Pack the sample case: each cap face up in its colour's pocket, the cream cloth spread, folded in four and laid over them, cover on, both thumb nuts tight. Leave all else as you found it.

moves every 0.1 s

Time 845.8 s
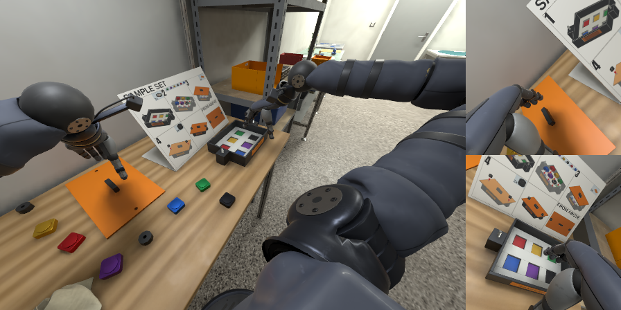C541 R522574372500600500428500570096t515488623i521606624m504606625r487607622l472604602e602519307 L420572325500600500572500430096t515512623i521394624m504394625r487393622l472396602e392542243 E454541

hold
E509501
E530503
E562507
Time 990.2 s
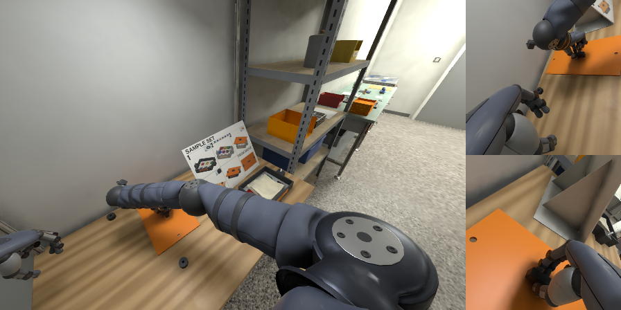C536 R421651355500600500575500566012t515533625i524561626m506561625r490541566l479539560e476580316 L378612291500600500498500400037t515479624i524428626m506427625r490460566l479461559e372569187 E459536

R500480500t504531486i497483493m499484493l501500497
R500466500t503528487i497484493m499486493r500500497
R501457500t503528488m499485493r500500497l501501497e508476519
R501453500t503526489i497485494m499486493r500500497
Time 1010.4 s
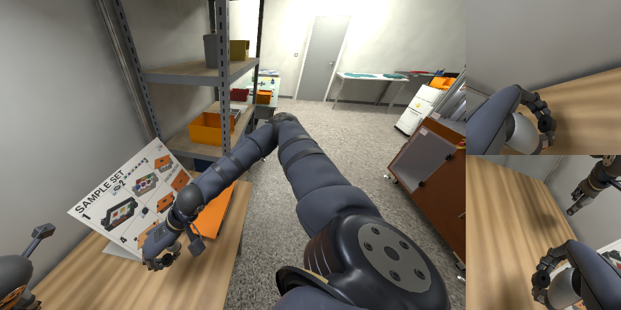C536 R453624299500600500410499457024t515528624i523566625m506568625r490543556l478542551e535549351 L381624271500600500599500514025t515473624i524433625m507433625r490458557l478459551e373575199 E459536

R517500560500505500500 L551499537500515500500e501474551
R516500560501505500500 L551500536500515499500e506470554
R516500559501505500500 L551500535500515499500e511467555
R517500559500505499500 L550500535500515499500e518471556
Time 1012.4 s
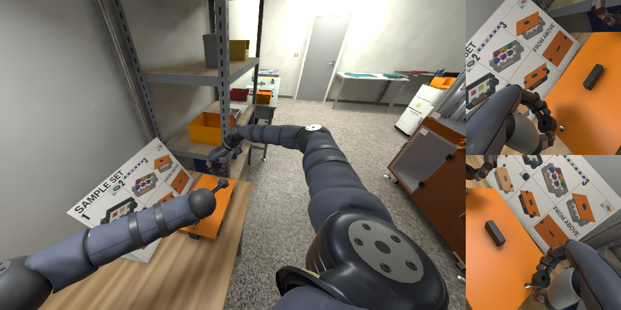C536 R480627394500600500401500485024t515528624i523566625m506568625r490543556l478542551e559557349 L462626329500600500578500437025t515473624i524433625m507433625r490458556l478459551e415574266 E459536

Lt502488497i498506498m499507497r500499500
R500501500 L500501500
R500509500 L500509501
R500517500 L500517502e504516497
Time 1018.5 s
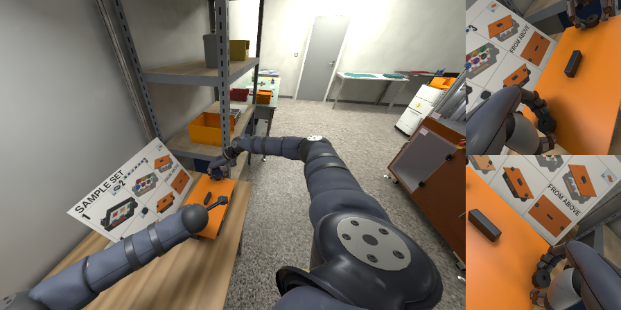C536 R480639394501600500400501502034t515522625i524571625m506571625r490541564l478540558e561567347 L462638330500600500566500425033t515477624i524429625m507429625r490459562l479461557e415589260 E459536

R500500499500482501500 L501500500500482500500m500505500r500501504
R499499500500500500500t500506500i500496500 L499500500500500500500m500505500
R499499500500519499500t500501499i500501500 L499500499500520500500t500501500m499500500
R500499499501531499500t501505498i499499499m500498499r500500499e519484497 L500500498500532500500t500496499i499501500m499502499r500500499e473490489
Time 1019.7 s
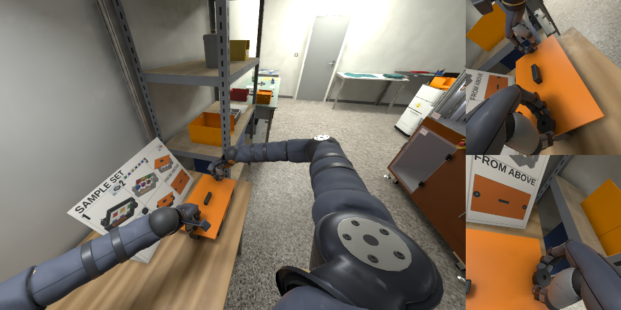C536 R480639394500600500439501579024t514529624i524568625m506570625r490540560l479540554e566565346 L462639330500600499481499402025t515473624i524433625m506433625r491460560l479460554e398580251 E459536

R501499501501535500500t502512497i499493498m500492497 L501500499500534499500r500499497l500499498
R501499501501535500500l500501498 L501500499500534499500
R501499501500535500500r499501499 L501500499500534500500
R501499501500535500500e475505505 L500500499500534500500r499499499l500499499
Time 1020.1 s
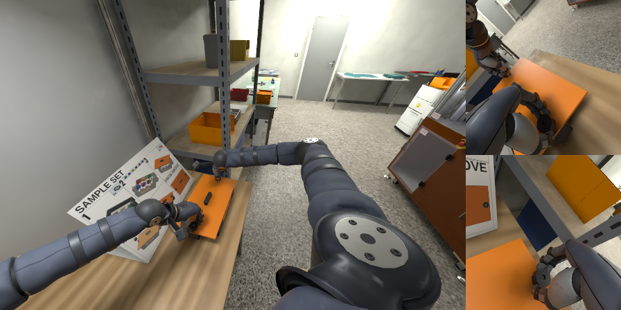C536 R480639394500600500486500599024t516529624i524568625m506570625r490541557l479540552e559568348 L462639330500600499436499423025t515473624i523433625m506433625r491459557l479459552e396573252 E459536

R502499500500535500500 L501500499500535500500
R502499500500535499500t499513496m500493498r500501499l500501499 L501499499500536500500e515520507
R502500500500538499500 L501499499500539500500r500498499
R502499500500544500500e460506502 L501500499500544499500
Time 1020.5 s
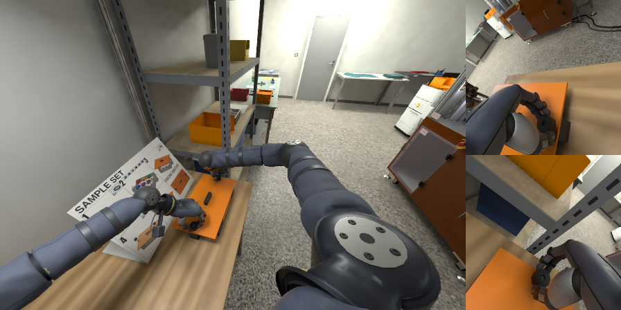C536 R480639394500600500539500592024t516529624i524567625m506569625r490542556l478541551e546571349 L462639330500600499406499466025t515473624i523433625m506433625r490458556l478458551e402579255 E459536

R503499500500540500500r500501499l500501500 L501499499500541499500
R503499499500523499500 L502499498501524500500
L502499498
hold
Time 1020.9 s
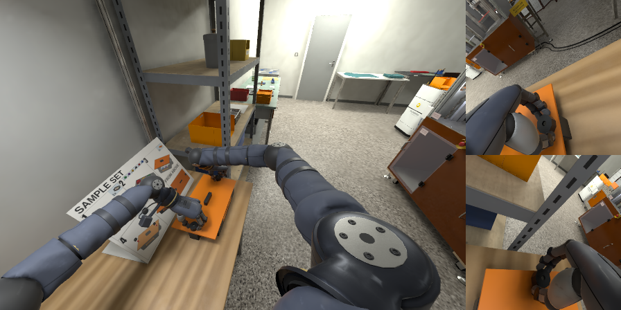C536 R480639394500600500570500572024t515528624i524567625m506569625r490543556l478542551e537572349 L462639329501600500400501503025t515473624i523434625m506434625r490457556l478458551e411580261 E459536

hold
L501499498500500500500
R502499499500498500500t500508498i500497499m500497499 L501499499500498500500t500492498i500503499m500504499
R502499499500492500500t500501500i500499500m500499500 L501499499500492501500t500499500i500501500m500501500
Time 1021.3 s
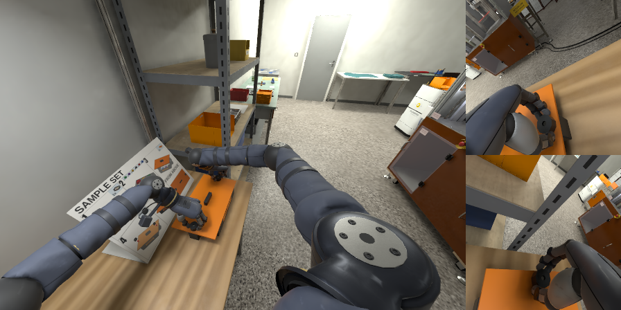C536 R480639394500600500569500572024t515528624i524567625m506569625r490543556l478542551e537572349 L462639329501600500400501502025t515473624i523434625m506434625r490457556l478458551e411580261 E459536

R502499499500482500500t500499500i500501500m500501500 L501500499500483501500t500501500i500499500m500499500
R502500499499468500500t499498500i500503500m500503500 L501500499500469501500t501502500i500497500m500497500
R501500499499459500500t499498500i500503500m500503500e536489500 L500500499501459501500t501503500i500496500m500496500
R501500498500458500500m500502500 L500499499501458500500t501502500
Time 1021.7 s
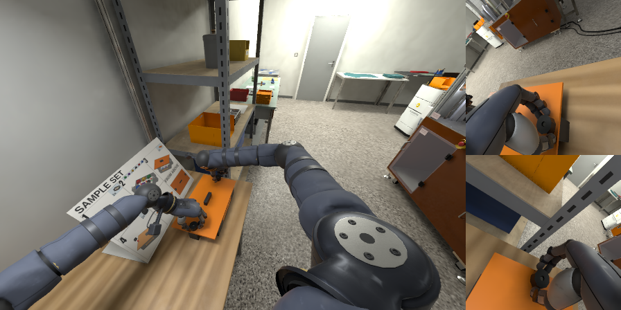C536 R480639395500600500536500593030t516525625i524569625m506571625r490543556l478542551e546570349 L462639329499600499407499462031t515476624i524431625m506431626r490457556l478458551e402580255 E459536

R500499498500461500500m500499500 L500499499501462499500i500498500r500501502l500501502
R500501499500462500500t499498500m500499500r500499502l500499501 L501500500500464499500r500502504
R500501500500463501500r500499504l500498504 L501500500500464500500i500499500r500503505l500502505e495498496
R500500499499464501500l501497504 L501500500499464500500r500501506l500501503
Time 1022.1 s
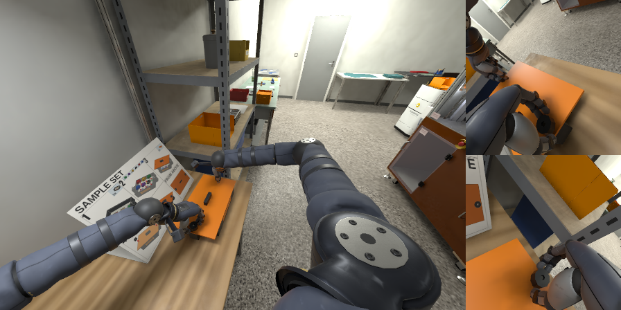C536 R480639394501600500481500598032t515523625i524570625m506571625r490542558l478541552e559567348 L462639329500600500440500420034t515478624i524429625m506429626r490459559l478460554e396577251 E459536

R500499499499465501500t500499500i499501500r500499506l501499505 L500500500500465500500
R500499499500466501500e514490497 L500499501501466500500r500500504l501500502
R500500499500467500500r500499505l500500503 L499499501501466500500
R500499500500467500500r500500502 L499500501500467500500r500500502
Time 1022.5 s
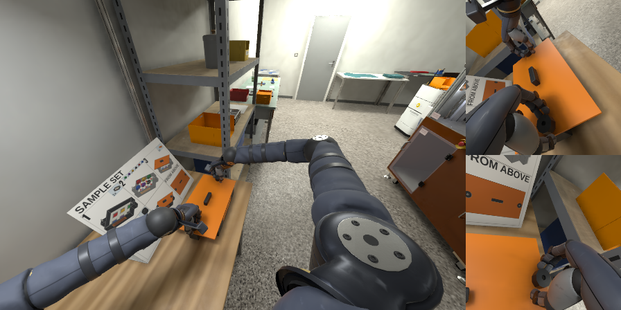C536 R480639394500600500440500580033t515523624i523571625m506571625r490541563l479540557e566564346 L462639329500600500481500402034t515478624i524429625m506429626r490460564l478461557e399582251 E459536

R501500500500469500500r500500502 L500500501500469500500r500500501l500500502e516511510
R500499500500470501500l501500501 L500500501500470500500
R500500500500471500500 L501500500500471500500
R500500500500470500500 L500500500500471500500
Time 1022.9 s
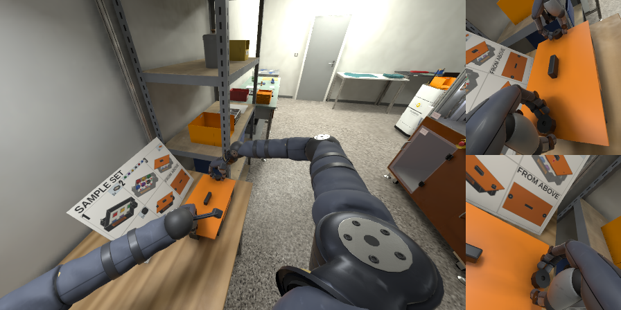C536 R480639394501600500409501541033t515523624i523571625m506571625r490540566l479539559e566564346 L462638330501600500532500405034t515478624i524429625m506429626r490460566l478461559e406587255 E459536

R499500499500467500500l500500501e490519500 L500500500500468501500e526507514
R499499499500464501500e485525500 L500501500499464501500
R500500499500466501500t500505500i500496500m500495500e480524501 L501500500499467500500t500495500i500505500m500506500
R501500500500478500500 L500500500500479500500
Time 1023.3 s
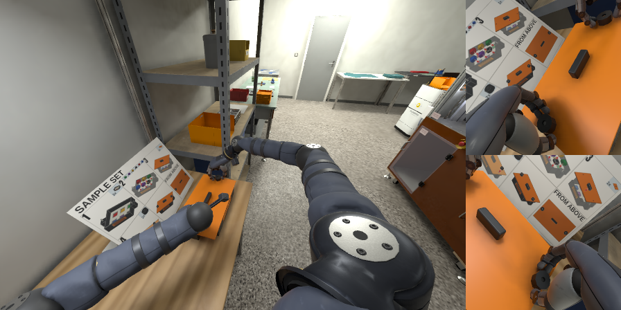C536 R480639394500600500400500494032t515523625i523570625m506570625r490541566l479539559e560573346 L462639330501600500573499431032t515477624i524430625m506430626r490460566l478461559e417591261 E459536

R500500499500495500500t500505500i500496500m500495500 L500500500500496501500t500495500i500505500
R500499499500517499500t500502500i500501500m500499500 L500500499500517500500t501498500i500500499m500502499
R500500499500532499500t500507498i500498499m500497498r500500499l500500499 L500500498500532500500t501492498i499502499m500504498r500500499l501500499
R500500500501537500500t501512497i500496499m499494498r500500497l500500497 L500500498500537500500t501487497i499505499m500506497r500500497l501500497e468488486
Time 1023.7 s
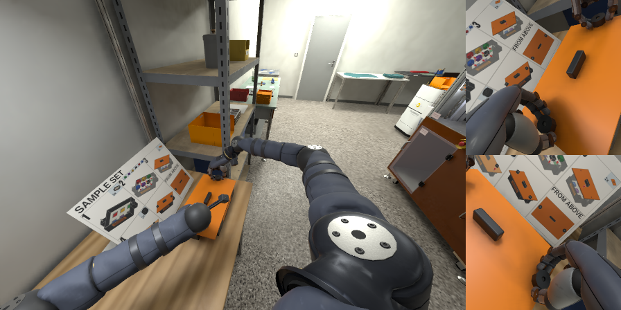C536 R480639394501600499401501511027t515526625i523568625m507569626r490541566l479539559e563572346 L462639330500600500560500420027t516474625i524432625m506433626r490460566l479461559e414590259 E459536

R500500500501535500500t502513496i500494499m499492497l501500497 L500500499500536500500t499487496i499507499m500507497
R500500500500533500500t501508498i500497500m499493498r500500497 L500500500500533500500t499487496i499508498m500508497r500500497
R500500500500533500500r500500497l501501498e506498498 L500500500500532499500i499508498r500500497l500500498
R500500500500534500500l501500498 L500499500500534499500t499487497l500500498
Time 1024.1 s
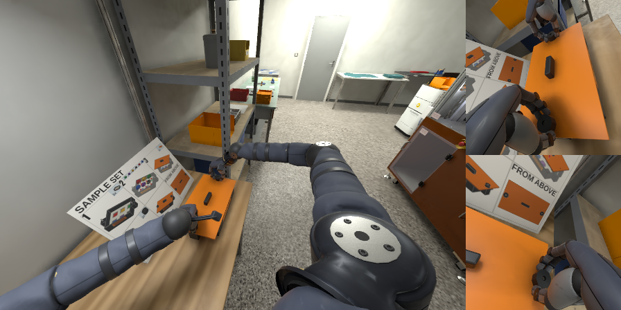C536 R480639394501600500418501557025t515528624i524567625m506569625r490540562l479540556e568569344 L462639330500600500513500401025t516473624i524433625m506433625r490460562l479460556e403585253 E459536

R500500500500535500500i499497499r500500497l500500498 L500499499500535500500r500500497l500499498e482484491
R501499500500536500500m500493498r500500497l500500498 L501500499500536500500e485477496
R501499500501536500500l500500498 L501500499500535499500r500499497l500499498
R501499501501536500500t500509498i499496499m500492497r500501497l500501498 L500500499500534499500e493480501
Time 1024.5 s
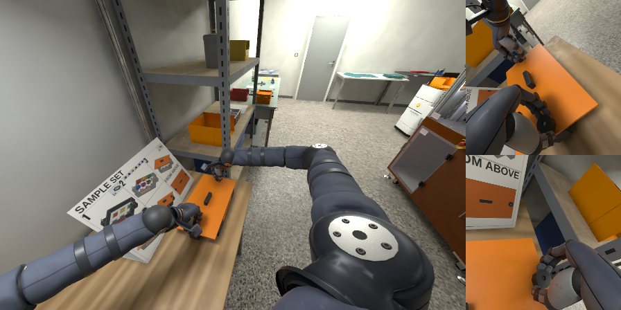C536 R480639394500600500451501587025t515528624i523567625m506569626r490540559l479540554e565572345 L462639329500600500468499405025t515473624i524433625m506433625r490460559l479460554e397577251 E459536

R501499500500535500500 L500500499500534500500
R501499500500535500500t500507498i500497499m500493497l500501499 L500500499500534500500r499499498l500499498
R501499500500535500500i500496499r499501499l500501499 L500500499500535500500
R501499500500535500500t500509498 L500500499500535500500
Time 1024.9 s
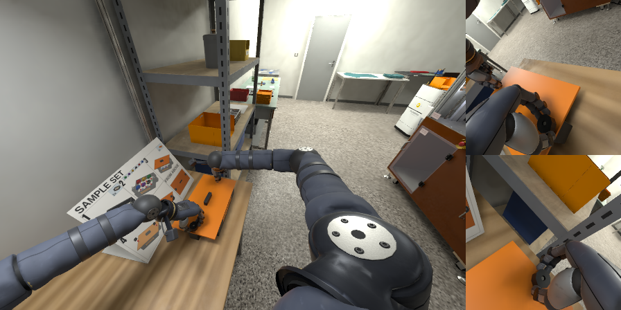C536 R480639394500600500507500600025t516527624i524567625m507568625r490541557l478541552e555576347 L462639329500600500422499437025t515473624i524433625m506433625r490458556l478458551e397574253 E459536

R501499499500537499500t499511497i499495499m499492497r499501499 L501499499500538500500t499487496m500507498r500498499e519521509
R502499499500543499500r500502499 L501499499500544500500
R502499499500545499500e459507500 L501499499500545499500
R502499499500529499500 L501499499501530499500
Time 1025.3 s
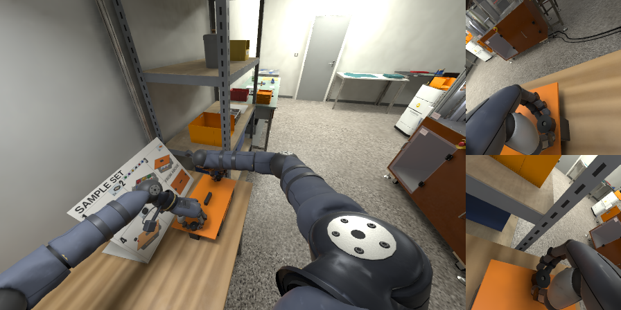C536 R480639394500600500562500578024t516528624i524567625m506568625r490543556l478541551e540580347 L462639329500600499400500493025t515473624i524433625m506434625r490457556l478458551e408581259 E459536

R502499498500511500500 L501499499501512500500
Rt499512497
hold
R501499498 L501499499
hold
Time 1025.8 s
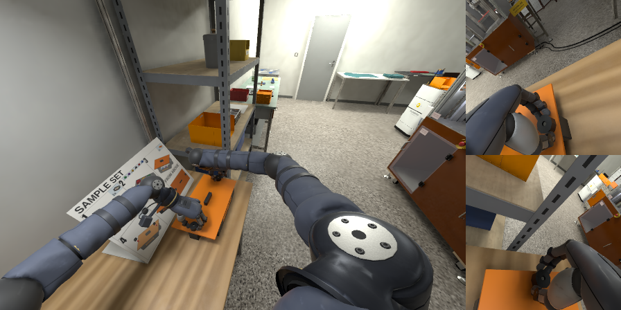C536 R480639394500600501570500571024t516528624i523567625m506568625r490543556l478541551e537580347 L462639329500600500400500503025t515474624i524434625m506434625r490457556l478458551e411580261 E459536

hold
L501498498
hold
hold
R501499498499494500500t499508498i499496499m500494498 L502499498500494500500t499489498i500504499m500505499
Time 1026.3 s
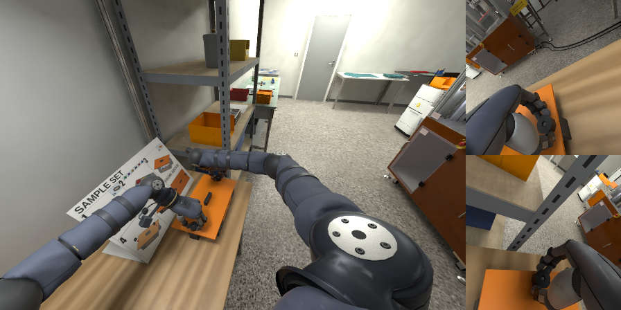C536 R480639394500600500570500572024t516528624i523567625m506568625r490543556l478541551e537580347 L462639329500600500400500502025t515474624i524434625m506434625r490457556l478458551e410580261 E459536

R501499498499486500500t499503500i500499500m500498500 L502499498500486500500t500496500i500501500m500502500
R501499498500472500500t500499500i500501500m500501500 L501499498500473500500t501500500i500499500m500499500
R501499498500459500500t499498500i500502500m500502500 L501499499500461501500t501501499i500497500m500498499
R501499498500455500500t499498500i500502500m500503500e541488499 L501499499500457500500t501502499i500496500m500497499
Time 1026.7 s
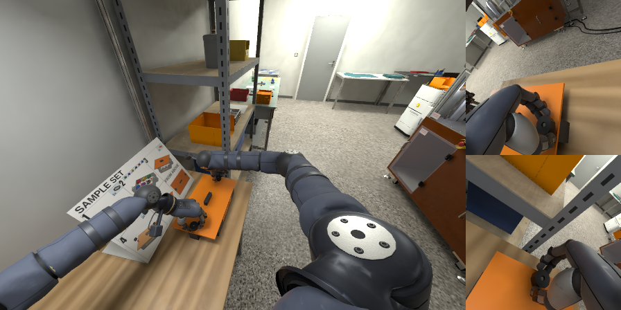C536 R480639395500600500532500595029t516525624i523569625m506569625r490543556l478541551e547578347 L462639329499600500409499459029t514476624i524432625m506431625r490457556l478458551e402581255 E459536

R501500499500457500500m500502500 L500499499500459499500e481498483
R500500499499459500500 L500500500500460499500e491515484
R499500499499459500500t500499500r500499501l500499501 L500501500500460500500m500498500r500501502l500501501e499524487
R499500499500458501500 L500501500500459500500
